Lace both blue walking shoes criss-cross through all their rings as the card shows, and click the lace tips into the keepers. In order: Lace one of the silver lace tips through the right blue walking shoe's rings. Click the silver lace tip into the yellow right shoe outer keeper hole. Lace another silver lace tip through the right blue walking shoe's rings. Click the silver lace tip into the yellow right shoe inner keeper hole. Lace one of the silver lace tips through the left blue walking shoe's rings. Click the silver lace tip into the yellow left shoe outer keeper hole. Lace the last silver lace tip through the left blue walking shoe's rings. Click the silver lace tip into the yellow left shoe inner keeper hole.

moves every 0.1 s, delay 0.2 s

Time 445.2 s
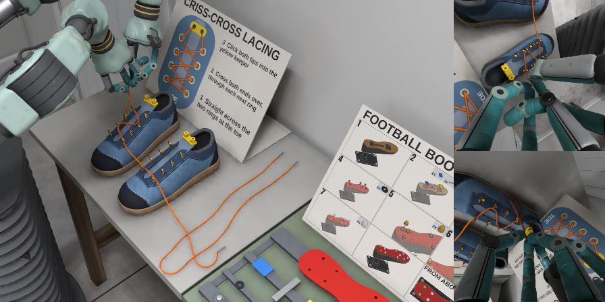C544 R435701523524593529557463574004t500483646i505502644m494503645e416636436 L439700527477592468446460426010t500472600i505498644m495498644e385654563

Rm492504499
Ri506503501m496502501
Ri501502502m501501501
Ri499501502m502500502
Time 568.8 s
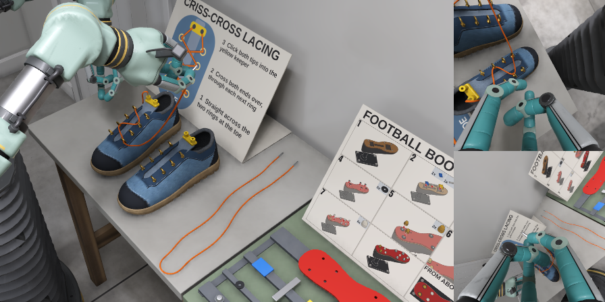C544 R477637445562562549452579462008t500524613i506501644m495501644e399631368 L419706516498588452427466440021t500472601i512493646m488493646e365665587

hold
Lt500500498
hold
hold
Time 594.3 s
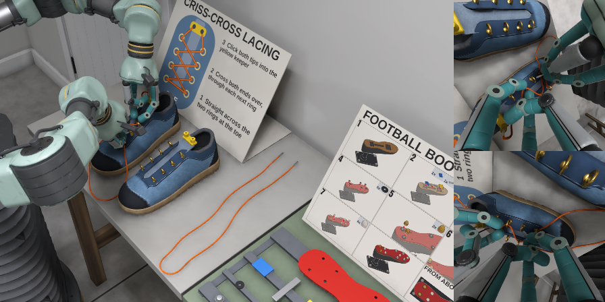C544 R432720497514585551422541453007t500524614i505501644m494501644e424650399 L440714507486592464438464430021t500471603i512493647m488493646e386663562

L502501500507497518500
L501500499506497515500
L500499499504497510500t500500501
Lt500499501
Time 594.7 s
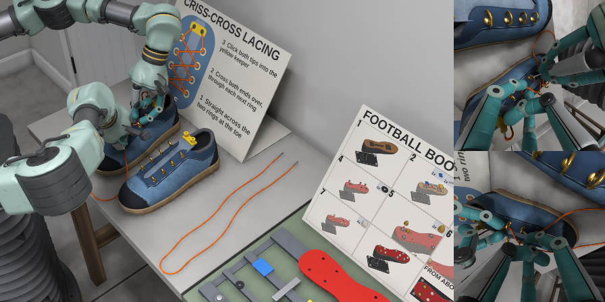C544 R432721498509584554419538455007t500524613i505501644m494501644e426654398 L441715507466590471451457424021t500472601i512493647m488493646e392662547

R498499501 Lt500499501
L497500500501500501500
hold
L497499500t500501499
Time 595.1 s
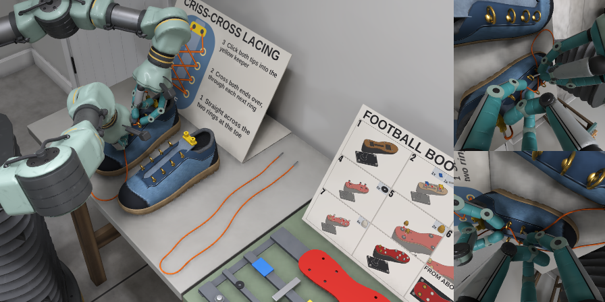C544 R432721498509584554419538455007t500524614i505501644m494501644e426654398 L441715506461588473455456422021t500472602i512493647m488493646e395663539

Lt500501498
hold
hold
R500499501 Lt500500501
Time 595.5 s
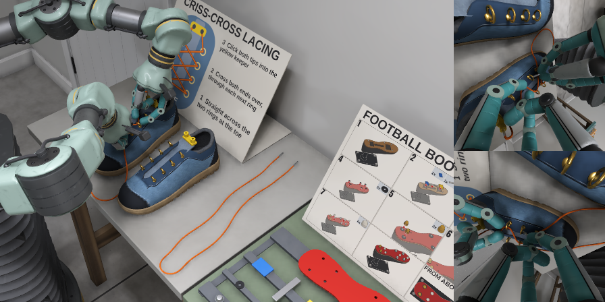C544 R432721498509584554419538455007t500524613i505501644m494501644e426654398 L441715506460588473455456422021t500472600i512493647m488493646e395663538

R501499501500499499500
R502499502500498497500 Lt500499502
R502500503501497495500
R502501502504495492500
R501501502507494490500
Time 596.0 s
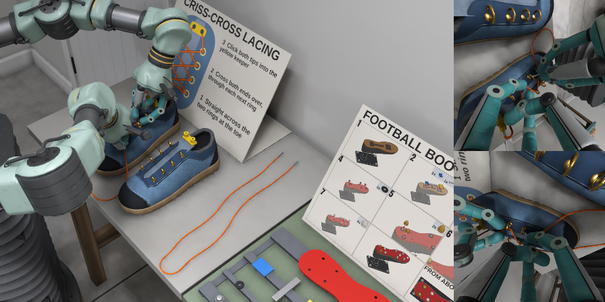C544 R433721498509583554420539454007t500524613i505501644m494501644e426654398 L441715506461588474455456422021t500472601i512493647m488493646e395663538

R501501500509493487500 Lt500501498
R500501500510492486500
R500502500511491485500
R500501500512491486500
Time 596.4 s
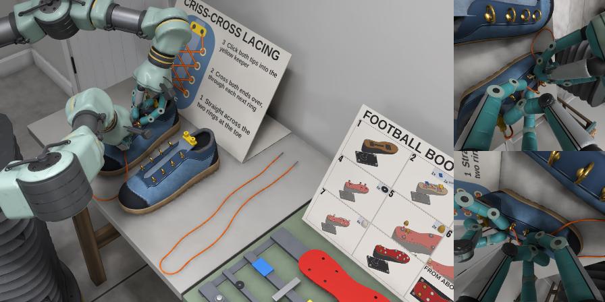C544 R434722499513580559426548452007t500524614i505501644m494501644e426656396 L441715506461588473455456422021t500471602i512493647m488493646e395663538

R500501501511492487500e502523484
R500500501509493490500 Lt500500501
Lt500499502
R499499500503498497500i496501498m505501498
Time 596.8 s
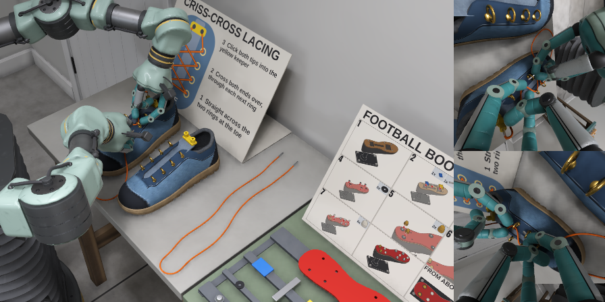C544 R435723499520568571442566453007t500524613i505501644m494501644e426663390 L441715506461588474455456422021t500472600i512493647m488493646e395663538

Rt500500501i494501497m507501497
Rt500500499i491502496m510501496
Rt500500497i488501494m513501493 Lt500501498
Ri485500492m515500492
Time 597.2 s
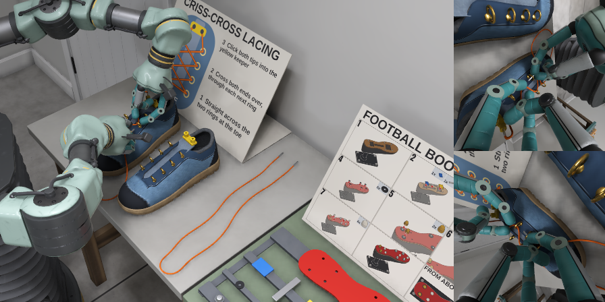C544 R435722499521563575447572454008t500524614i506502644m495502644e426666388 L441715506461588474455456422021t500471602i512493647m488493646e395663538

Ri483498490m517498489
hold
L496501499
L494504498499500500500t500500501
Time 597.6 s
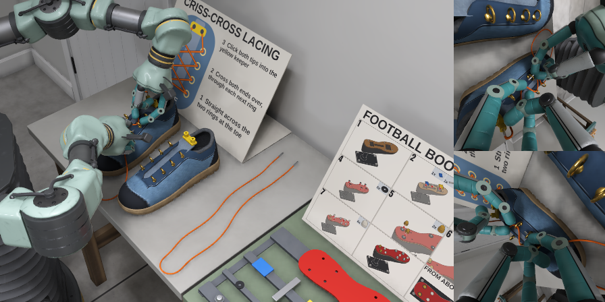C544 R435722499521563575447572454008t500524611i505503644m495503645e426666387 L441715506461588474455456422021t500472600i512493647m488493646e395663538

L492507496t500499502
L490510494
L490511493
L491510495
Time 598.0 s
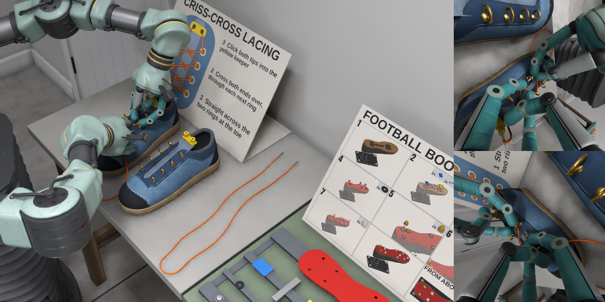C544 R435722499521563575447572454008t500524611i505503644m495503644e426666387 L441716506460588473455456422021t500472601i512493647m488493646e395663540

L493508497t500501498
L494506498
L496504499
L497502500
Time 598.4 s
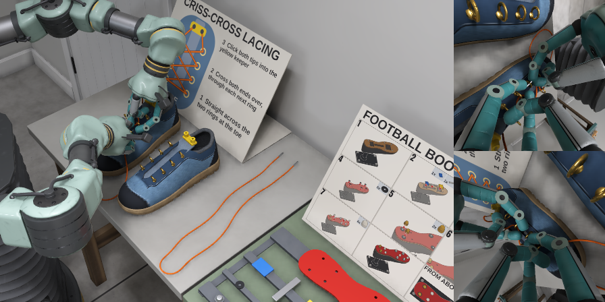C544 R435723499521563575447572454008t500524611i505503644m495503644e426666387 L438720504460588473455456422021t500471602i512493647m488493646e394665543

hold
Lt500499501
hold
Lt500499502
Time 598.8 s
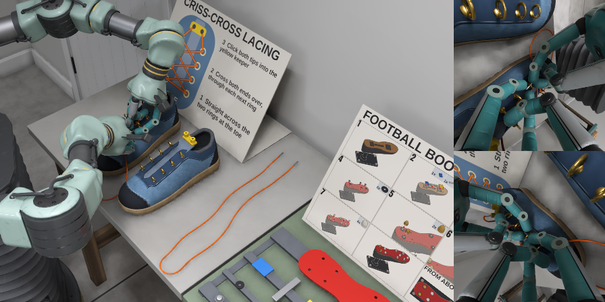C544 R435722499521563575447572454008t500524611i505503644m495503644e426666387 L438721503460588473455456422021t500472601i512493647m488493646e394666544

Lt500500501
hold
L497499500t500501498
hold
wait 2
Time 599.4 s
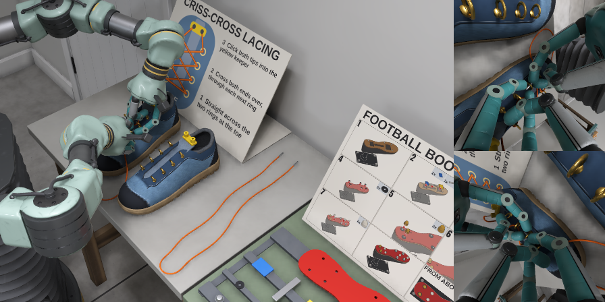C544 R435722499521563575447572454008t500524611i505503644m495503644e426666387 L438721503460588473455456422021t500472601i512493647m488493646e394666544

L498499501
Lt500499501
hold
Lt500499502
L498499500t500500501
hold
Lt500501498
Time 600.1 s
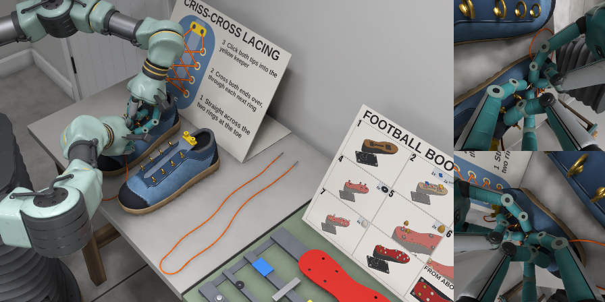C544 R435722499521563575447572454008t500524611i505503644m495503644e426666387 L438721504460588473455456422021t500471602i512493647m488493646e394666544

hold
Li491505496m510505497
Lm510505496
hold
Lt500500501i490505495m511506494
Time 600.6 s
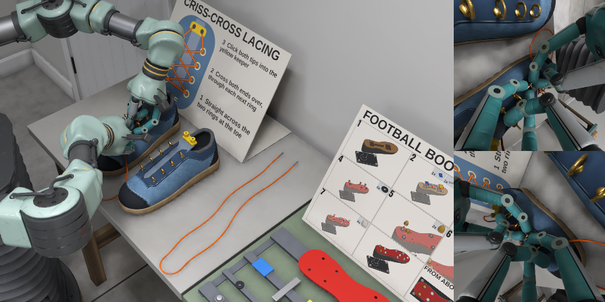C544 R435722499521563575447572454008t500524611i505503644m495503644e426666387 L438721503460588473455456422016t500472600i508495645m491495646e394666544

Li486507493m514508492
Lt500499502i486506492m515508490
Rt500500503i496498498m504497498 Li485506490m516507489
Rt500500502i493496496m507496496 Li484505489m517505489
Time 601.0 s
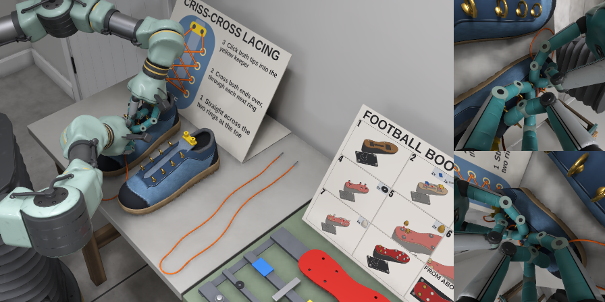C544 R435723499521563575447572454008t500524611i505503644m495503644e426666387 L438721504461588473455456422010t500472601i505499644m494498645e394665544

Rt500500499i490495494m510494494 Lt500500498i483504489m518503489
Ri488494492m512493492 Li482502489m519502489
Ri485494490m515493490 Lt500501498i481501488m519501488
Ri484495489m516494489 Li481500488m520499488
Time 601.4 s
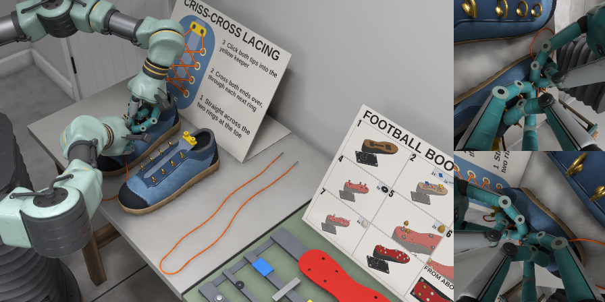C544 R435723499521563575447572454008t500524612i505502644m494502644e426666387 L438721504461588473455456422010t500471601i505499644m494499644e394665544

R500498502
hold
Rt500500501i508504501m493504501
Rt500500502i509505501m491505501
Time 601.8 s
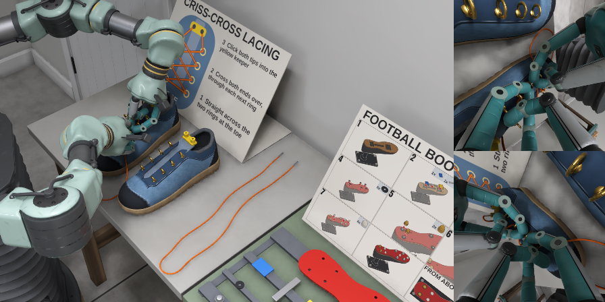C544 R435723499521563575447571454007t500524611i505500644m494501644e426666387 L438721504461588473455456422011t500472600i505496645m495496645e394665544

Rt500500502m492505500
Ri507504502m493504502
Rt500500498i501502502m499502502
Ri498501501m501501502
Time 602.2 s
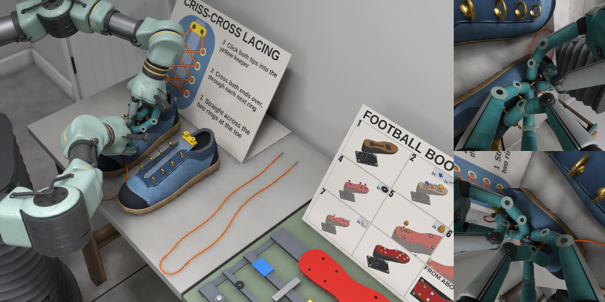C544 R435722499521563575447572454018t500524613i513505645m487505644e426666388 L438721503460588473455456422011t500473600i505496645m495496645e394666544

Ri497500501m503500501 L498499500
hold
Ri499500500m501500500
Rt500500501
